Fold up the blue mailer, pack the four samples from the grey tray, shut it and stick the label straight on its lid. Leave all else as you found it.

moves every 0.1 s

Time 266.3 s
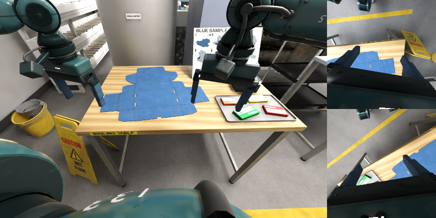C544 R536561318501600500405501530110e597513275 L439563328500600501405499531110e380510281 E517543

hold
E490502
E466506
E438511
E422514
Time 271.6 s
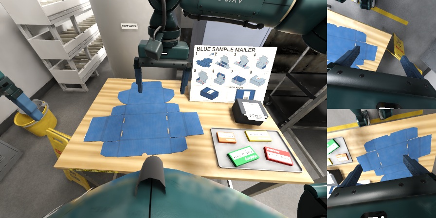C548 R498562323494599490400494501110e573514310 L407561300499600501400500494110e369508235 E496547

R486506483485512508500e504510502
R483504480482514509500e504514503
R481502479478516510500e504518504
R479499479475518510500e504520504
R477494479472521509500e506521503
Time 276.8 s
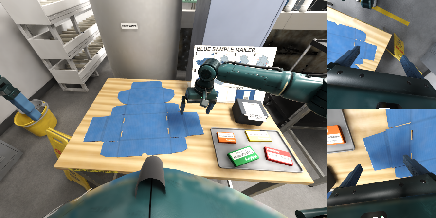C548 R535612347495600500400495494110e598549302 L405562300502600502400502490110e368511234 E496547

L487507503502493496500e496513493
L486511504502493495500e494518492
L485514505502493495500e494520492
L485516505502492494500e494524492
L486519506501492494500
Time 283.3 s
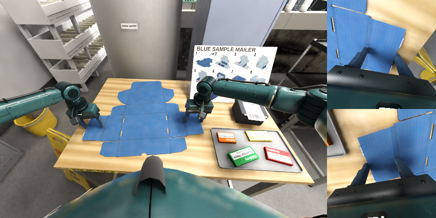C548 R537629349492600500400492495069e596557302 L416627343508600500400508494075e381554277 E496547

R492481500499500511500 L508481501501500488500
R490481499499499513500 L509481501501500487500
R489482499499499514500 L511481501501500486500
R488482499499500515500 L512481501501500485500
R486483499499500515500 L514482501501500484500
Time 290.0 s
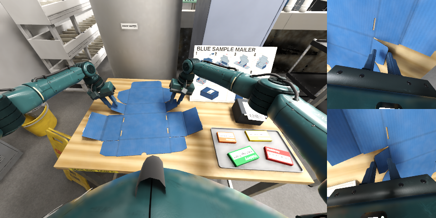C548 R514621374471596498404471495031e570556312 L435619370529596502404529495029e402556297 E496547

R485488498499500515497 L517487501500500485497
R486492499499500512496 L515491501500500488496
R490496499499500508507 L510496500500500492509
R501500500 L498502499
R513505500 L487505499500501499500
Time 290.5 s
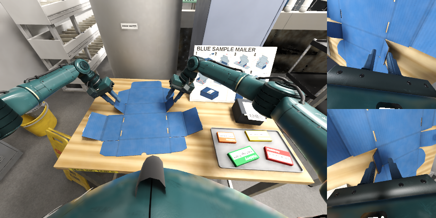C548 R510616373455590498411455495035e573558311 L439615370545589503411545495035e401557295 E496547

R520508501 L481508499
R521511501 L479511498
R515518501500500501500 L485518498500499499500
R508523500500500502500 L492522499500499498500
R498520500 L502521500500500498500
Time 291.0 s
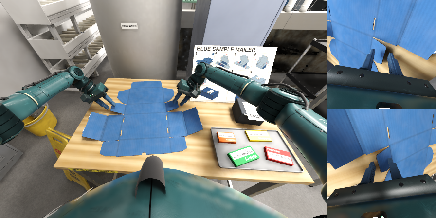C548 R518624374454589498412454495035e577563309 L431623369546589503412546495035e401561294 E496547

R492515500 L508516501
R493508500 L507508501
R497503499500500500500
R500500500
hold
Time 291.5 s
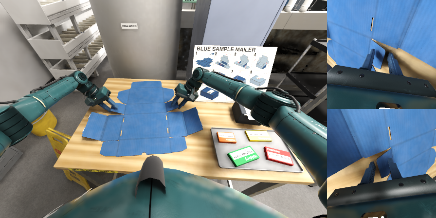C548 R516628373453588497412453495035e574565309 L433627370547588503412547495035e404563295 E496547

L500500500
R499499500 L501500500
R494495500 L506496501
R488490500 L512490501
R481484499e493490505 L519483502e498490502
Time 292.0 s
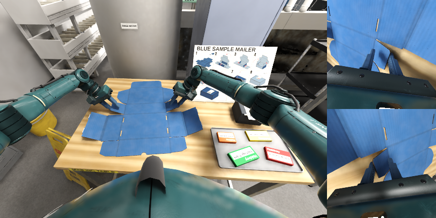C548 R514626374453588498412453495035e573564309 L436625370547588503412547495036e403562295 E496547

R474481498 L525480502
R468484498 L531484502
R466492498 L534492502
R464501498 L536502502
R468511498 L532511502
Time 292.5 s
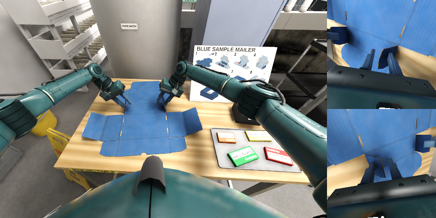C548 R495621373454589497412454495035e563561312 L454620371546589503412547495035e407560298 E496547

R476517498 L524517501
R483519498 L517519501
R490516499 L510516500
R494512500 L506511500
R497506500 L503506500
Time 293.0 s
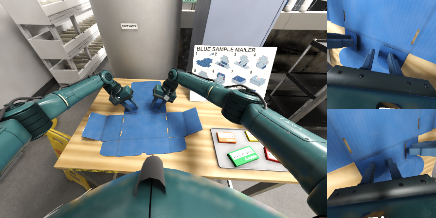C548 R488629373454589498412454495036e553564312 L460627372546589503412547495036e413564299 E496547

R499501500 L500501500
R505489500500500498500 L495489500500500502500
R511476501500500496500e516484506 L489476500500500505500e487483501
R520471502500500493500 L480472499500500507500e485478501
R524474501500500491500 L476475498499500508500
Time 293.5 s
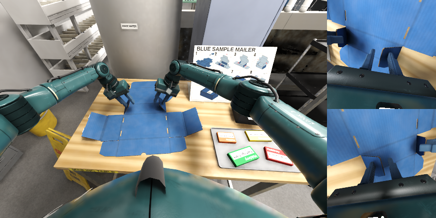C548 R495619373461592498408461495035e558559313 L454618371539592503408539495035e409558299 E496547

R521474501501500492500 L478475498499500508500
R518474498501500493508 L483474495499501507508
R520484484500500493500 L483483482499501507500
R522496470500500493514 L482495467499500507512
R523504462500500493500 L482504459499500507500
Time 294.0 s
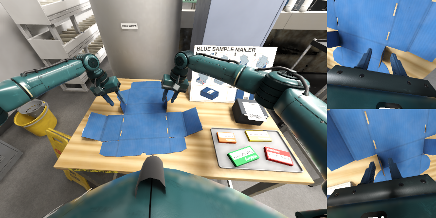C548 R506611364474597499403474495035e572552313 L444609361525597502403525495050e398551294 E496547

R521507460500500493516e536497490 L484508457499500506500
R517511460500500494500e529497491 L488511458499500505500
R514513461500499495500 L492513459499500505500
R511515461499499496500 L494513460499500504500e480499478
R510515461499500496500 L495514460499500503500e482498479
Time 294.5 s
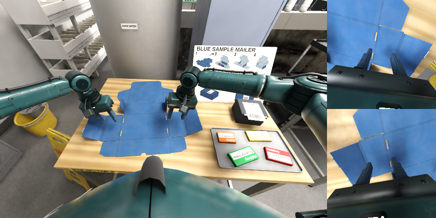C548 R514618342484599499401484494051e587552307 L438616338516599501401516494050e383551281 E496547

R510514461500500496500 L495514460499500504500
R510514462500500496500 L495514460499500504500
R509513466499500497500 L496512465500501503500
R508511472499500497500 L496510472500501502500
R504506484 L498506483499500502500
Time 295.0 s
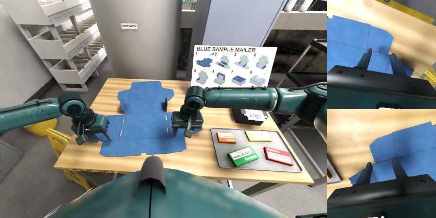C548 R519624324490600499401490495051e595555303 L435623320510600501401510495050e376552271 E496547

R501502495
L500501500
hold
R500500500 L500500500
hold
R500502500 L500502500
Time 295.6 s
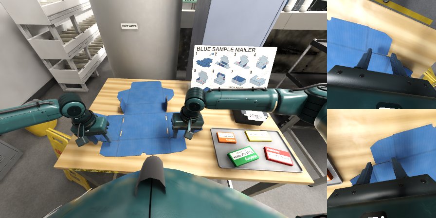C548 R519624323490600499401490495051e595555303 L435623319509600500401509494050e375552271 E496547

R500506499 L500505500
R500511499 L500511500
R500517499 L500517500
R499517498 L500517500
R500513498 L499513500
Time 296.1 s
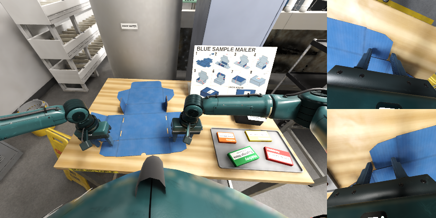C548 R519631322490600499401490495051e594558302 L435630319509600500401509495050e376554271 E496547

R500508499501500500497 L499508500500500500497
R500505500500500500496e499499501 L500505500500500500496
R500502500500500500500
R500502500500500500497 L500501500500500500497
hold
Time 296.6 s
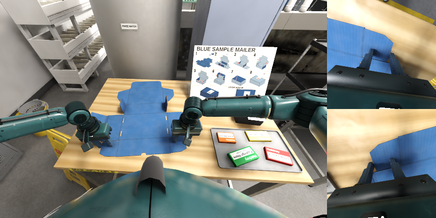C548 R519633322491600499401491495044e593558303 L435632319509600500401509495043e377555271 E496547

R499501500500500501497 L500500500500500500497
hold
R499501500500500501497 L500500500500500499497
hold
R497501500500500501497 L501500500500500500497
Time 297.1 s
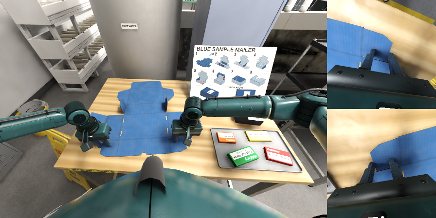C548 R520633323492600499400491495037e594558303 L435632319509600500401509494035e376555271 E496547

hold
L503500500500500499497
R497501500
hold
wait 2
R497497500 L503496500
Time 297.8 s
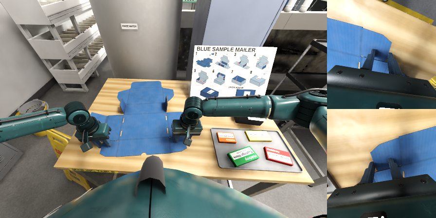C548 R520633323492600499400492495037e594558303 L434632319509600500401509494033e376555271 E496547

R497493500 L504492500
R496487500500500504500 L504487501501501496500
R494484500500500507500 L506484501501501493500
R493482500500500510497 L508482501501500490497e494490493
R491482499499500512500 L509483501501500489500e493491491
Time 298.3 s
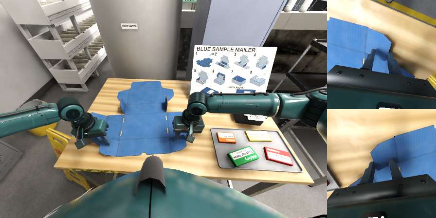C548 R519627323484599499401484495035e598556301 L435625319516599501401516495033e374552268 E496547

R489482499499499513500 L511484501501500487496
R487483499499499513500 L513484501500500486500
R485485499499500514500 L515485501501500486500
R485486499499500515500 L515487501501500486497
R486490499500500512497 L513491501501500488500
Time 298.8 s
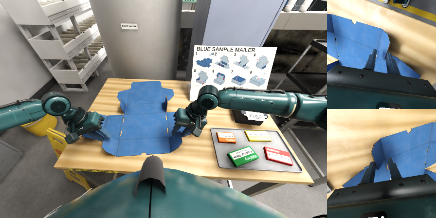C548 R513618322462592498408462495034e603556297 L441616320538592503408538495027e371551263 E496547

R491495499500500508500 L508495501500500492508
R502500500500500504503 L498499500
R513504501 L486503499
R520507501 L479507499
R521512501 L478511498
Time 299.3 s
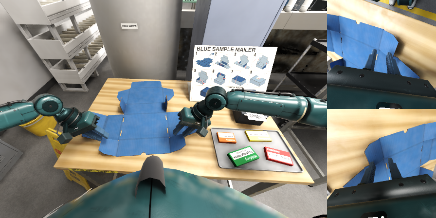C548 R517618322456590498411456495035e608557292 L437616320545589502411545495032e370551259 E496547

R516518501499500502500e509502490 L485518499500500499500
R508522501e504505494 L492523500500500498500
R499521501500500502500e497508500 L502521500
R491516499 L508516500501500499500
R493509499 L506508500
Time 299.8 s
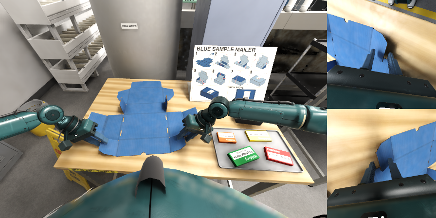C548 R520627322453588497412453495035e609560290 L434626319547588502412547495035e370554258 E496547

L502502500500500500500
L501500500
hold
R499499500 L501499500
R494495500 L505495501
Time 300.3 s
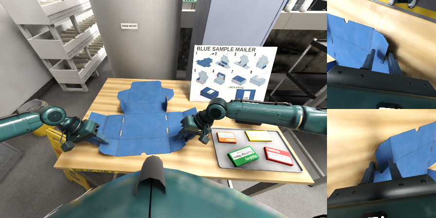C548 R518628322453588497412453495035e609560290 L436626319547588503412547495035e370554259 E496547

R488490500 L511490502
R481484499 L519484502
R474480499 L526480502
R468483498 L531484502e507497517
R466491498 L533492502
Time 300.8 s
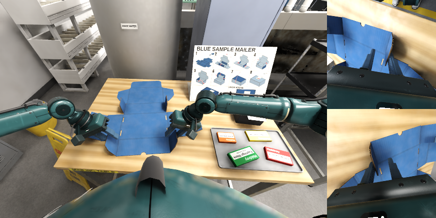C548 R505620322453588497412453495035e602559297 L449619320546589503412547495035e372553264 E496547

R466502498 L534502502
R469510498 L531511501
R476517498 L524517501
R483519498 L517518501
R489516499 L510515500
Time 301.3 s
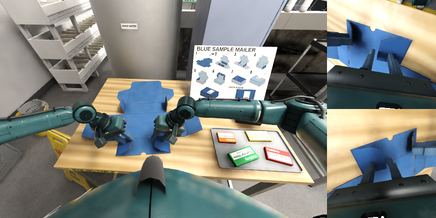C548 R492627321453588497412453495035e589565303 L462625321546589503412546495035e379558274 E496547

R494511500 L506511500
R497506500 L503506500
R500500500 L500500500
R506489500500500498500e503489503 L494487500499500502500
R513476501500500495500 L487475500499500505500
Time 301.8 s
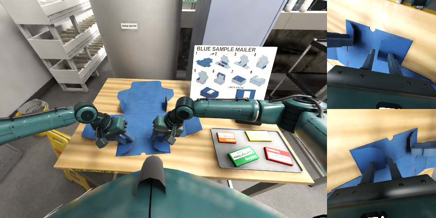C548 R493625321455589497411455495035e588565303 L461623321544590502411544495035e380559274 E496547

R520472502501500492500 L480472499500500507500
R523477501501500491500 L477475499500501509500
R518489499502501489500 L480474500499500509500
R512500496504501488497 L488473504499500509504
R509505493505501487497 L506484516499501511500e517490527
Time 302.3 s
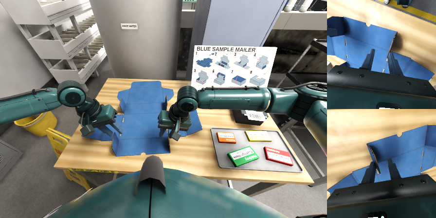C548 R502618320474596502404474495032e590556305 L452609322529596502404529495039e377550274 E496547

R510506492505501485500 L522498528499500514517e535494546
R511506493506501484500 L527509531499500514500
R511505493506501485490 L523515529499500511523
R507505494504500490500 L517518525500500508500
R504506497502500494500 L513519521500500506525
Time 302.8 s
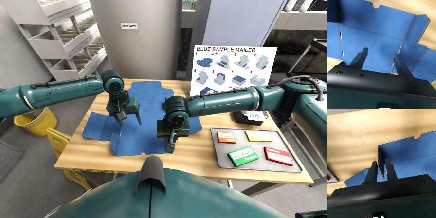C548 R507621317498599512400498494022e582554309 L464615337508600500400508495075e397550294 E496547

R502504499 L512519519500500505500
L512519519500500505521
L510521518501500505500
L509524515501500504500
L505524508
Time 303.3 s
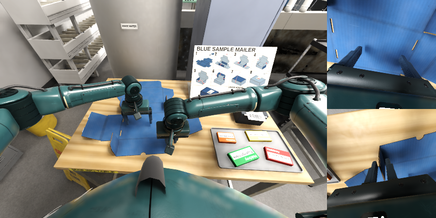C548 R507622316499599512400500495022e581554310 L470627346500600500400500495100e412555301 E496547

L501522503e507508501
L500518500
L501512500
L500510499
hold
